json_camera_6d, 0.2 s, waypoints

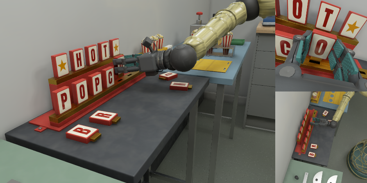R -55 -101 897, -87 2 50, 46 -32 83, 49. Camera 320, -2 -93 -35
{"arm": {"position": [-0.055, -0.101, 0.897], "rotation": [-0.180, -0.947, -0.268, 0.463, -0.321, 0.826], "gripper": 0.049}}

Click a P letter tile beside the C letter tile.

{"arm": {"position": [-0.055, -0.095, 0.899], "rotation": [-0.181, -0.947, -0.266, 0.463, -0.321, 0.826], "gripper": 0.039}}
